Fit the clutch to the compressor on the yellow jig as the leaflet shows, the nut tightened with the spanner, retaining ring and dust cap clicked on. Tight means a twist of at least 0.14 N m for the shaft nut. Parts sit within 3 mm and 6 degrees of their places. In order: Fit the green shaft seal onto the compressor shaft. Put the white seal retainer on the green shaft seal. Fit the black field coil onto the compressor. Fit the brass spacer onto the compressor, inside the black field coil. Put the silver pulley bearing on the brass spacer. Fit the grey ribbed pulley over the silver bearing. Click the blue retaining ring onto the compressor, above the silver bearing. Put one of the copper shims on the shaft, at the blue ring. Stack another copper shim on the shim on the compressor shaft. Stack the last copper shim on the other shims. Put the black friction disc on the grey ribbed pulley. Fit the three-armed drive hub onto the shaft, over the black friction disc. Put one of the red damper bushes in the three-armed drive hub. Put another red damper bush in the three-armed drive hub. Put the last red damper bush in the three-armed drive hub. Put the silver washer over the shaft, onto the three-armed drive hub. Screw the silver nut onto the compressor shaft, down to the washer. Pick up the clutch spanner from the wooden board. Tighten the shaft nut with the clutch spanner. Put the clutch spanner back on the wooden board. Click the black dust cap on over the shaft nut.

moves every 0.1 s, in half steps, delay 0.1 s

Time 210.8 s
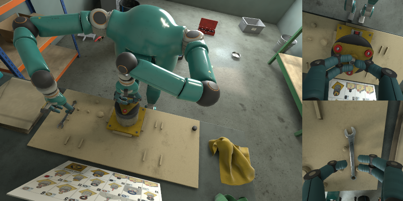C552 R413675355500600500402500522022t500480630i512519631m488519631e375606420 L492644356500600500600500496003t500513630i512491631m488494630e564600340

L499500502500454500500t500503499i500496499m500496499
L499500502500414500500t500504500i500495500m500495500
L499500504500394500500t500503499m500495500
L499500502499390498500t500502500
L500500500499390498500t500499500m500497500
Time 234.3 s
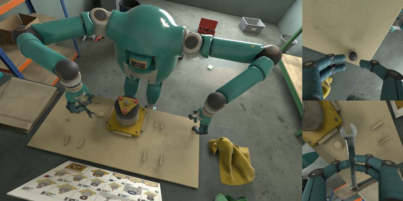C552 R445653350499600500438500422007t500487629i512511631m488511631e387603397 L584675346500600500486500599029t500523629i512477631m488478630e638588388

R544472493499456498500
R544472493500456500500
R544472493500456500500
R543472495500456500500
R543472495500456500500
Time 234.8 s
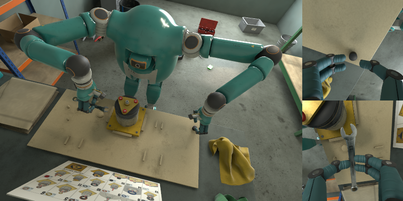C552 R457646349500600500475500403007t500487629i512511631m488511631e395601389 L584675346500600500486500599029t500523629i512477631m488478630e638588388

R544476493500456500500
R544480493500456500500e532476476
R544484493500456500500e531466478
R542486494500456500500e533476477
R536492495500462500500e528492481
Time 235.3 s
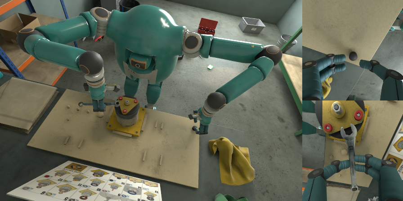C552 R469641347500600500516500401007t500487629i512511631m488511631e404596382 L584675346500600501486499599029t500523629i512477631m488478630e638589388

R530492497499470498500
R520502498499478498500
R512510498498488499500
R506512498496496499500
R502510501493498498500
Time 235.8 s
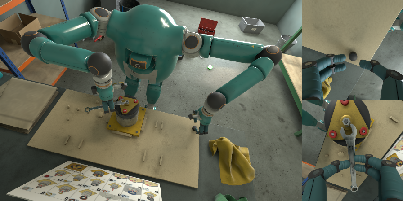C552 R474641346500600498533498406007t500487629i512511631m488511631e407597380 L584675346500600500486500599029t500523629i512477631m488478630e638588388

R499508502491500497500
R498504501489502497500
R500502500491500497500
R501502502493500496500
R501502502495500497500
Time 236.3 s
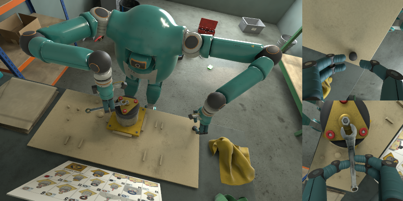C552 R474643346503599490533489406007t500487629i512511631m488511631e404598382 L584675346500600500486500599029t500523629i512477631m488478630e638588388

hold
hold
R500504500499502502500
R502508501
R502508501
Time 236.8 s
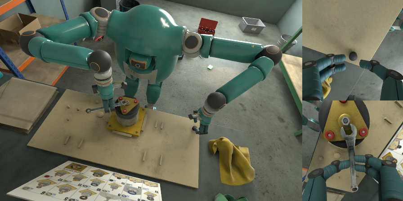C552 R474644346503599488532488406007t500487629i512511631m488511631e404598382 L584675346500600500486500599029t500523629i512477631m488478630e638588388

hold
hold
hold
R501498502501500502500
R502498501
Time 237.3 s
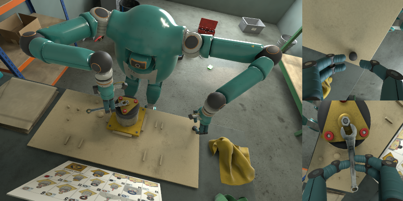C552 R474644347502599488532488406007t500487629i512511631m488511631e404598382 L584675346500600500486500599029t500523629i512477631m488478630e638588388

R504498501499500502500
hold
R502498501
R502500501
R504500499
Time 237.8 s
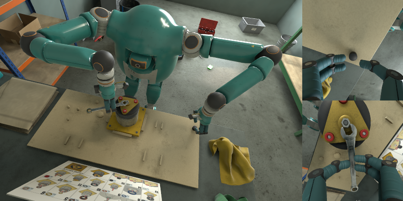C552 R475644347501599488532488406007t500487629i512511631m488511631e405598381 L584675346500600500486500599029t500523629i512477631m488478630e638588388

R503500497500498500500
R505498496502494499500
R505498494502490501500
R506500492500488500500
R505500494495488497500
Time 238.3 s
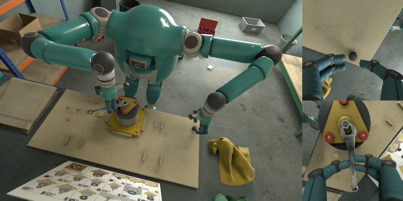C552 R476644346501599489539489408007t500487630i512511631m488511631e406598380 L584675346500600500486500599029t500523629i512477631m488478630e638588388

R505500496495490497500
R504500499500494500500
R504500501502496501500
R505498503502496501500
R505500503
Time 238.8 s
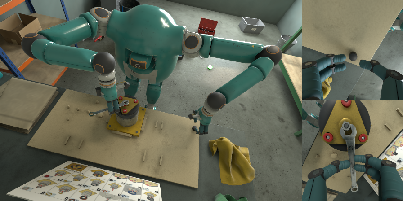C552 R477644345503599488544488411007t500487630i512511631m488511631e407598380 L584675346500600500486500599029t500523629i512477631m488478630e638588388

R506500505
R506500505
R504498505
R503500503
hold
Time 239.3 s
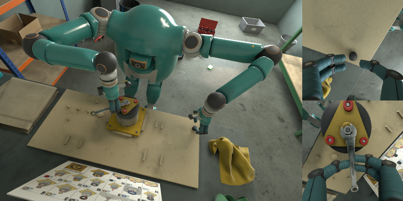C552 R478644346503599489544489411007t500487630i512511631m488511631e407598380 L584675346500600500486500599029t500523629i512477631m488478630e638588388

hold
hold
R496498507500512500500
R494498514500526500500
R493500517500532500500
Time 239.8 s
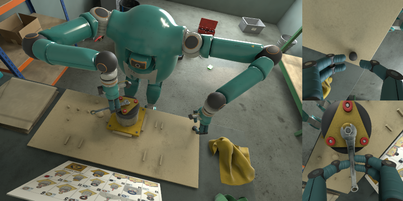C552 R478644348502599488536488408007t500487630i512511631m488511631e407598380 L584675346500600500486500599029t500523629i512477631m488478630e638588388

R493500519500532500500
R494500521500532500500
R496500520500532500500
R498500520500532500500
R498498521500532500500
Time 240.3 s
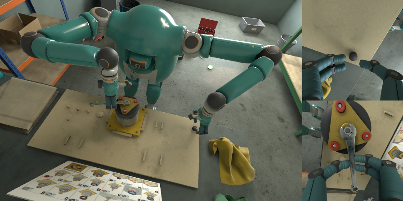C552 R476644352498599488508488401007t500487630i512511631m488512631e406597381 L584675346500600500486500599029t500523629i512477631m488478630e638588388

R498498521502532501500
R500500521502530501500
R500500515500520500500
hold
hold
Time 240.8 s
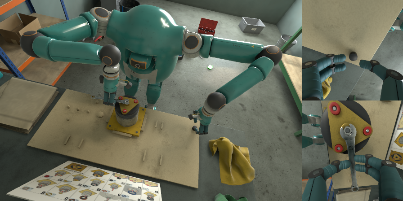C552 R476644356496599488487488402007t500487630i512511631m488512631e406596381 L584675346500600500486500599029t500523629i512477631m488478630e638588388

hold
R501500498502492499500
R500500494500484500500
R498500494500488500500
R494500495
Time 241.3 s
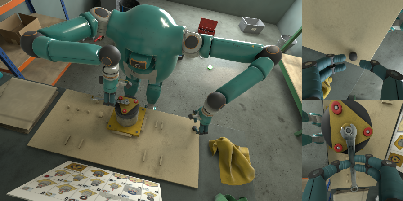C552 R476644355497599488494488401007t500487630i512511631m488511631e406597381 L584675346500600500486500599029t500523629i512477631m488478630e638588388

R489500497
R484498496
R480496496
R477490494502500499500
R484470495510506497500
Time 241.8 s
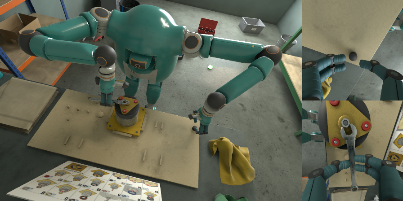C552 R472643354497599489494489401007t500487630i512511631m488511631e403597383 L584675346500600500486500599029t500523629i512477631m488478630e638588388

R493452496515512495500
R491454498513518496500
R484470501511524497500e492480509
R469492501506532498500
R459508502502538499500
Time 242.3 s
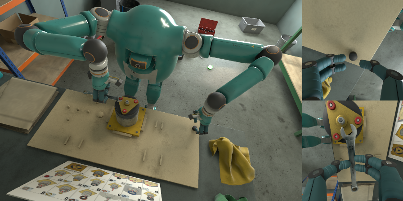C552 R467635354500600500475500403007t500487630i512511631m488511631e401592385 L584675346500600500486500599029t500523629i512477631m488478630e638588388

R453518504500542500500
R453522504500544500500
R455524503500544500500
R455526503500544500500
R453528504500542500500
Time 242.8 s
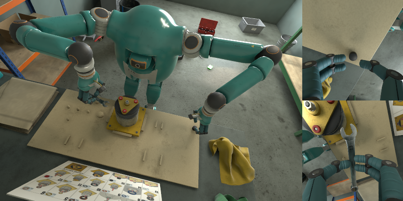C552 R455641355500600500439500421007t500487630i512511631m488511631e391594394 L584675346500600500486500599029t500523629i512477631m488478630e638588389

R453528504500542500500
R455528503501544502500
R455528503501544502500
R455530503500542500500
R454532506500542500500
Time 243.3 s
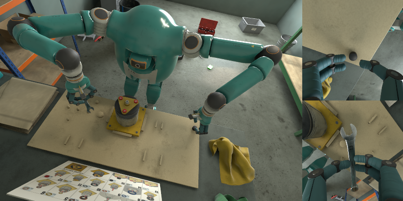C552 R442648356500600500413500451007t500487630i512511631m488511631e384597403 L584675346500600500486500599029t500523629i512477631m488478630e638588389

R453532504500544500500e478500536
R455532503500542500500
R455534503500542500500
R453536504500544500500
R452536502498544501500
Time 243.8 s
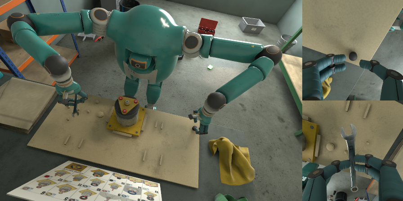C552 R430658357500600500401500490007t500487630i512511631m488511631e379598412 L584675346500600500486500599029t500523629i512477631m488478630e638588388

R455538503500542500500
R455540503500542500500
R455540503500542500500
R457536503500540500500
R463534503500534500500
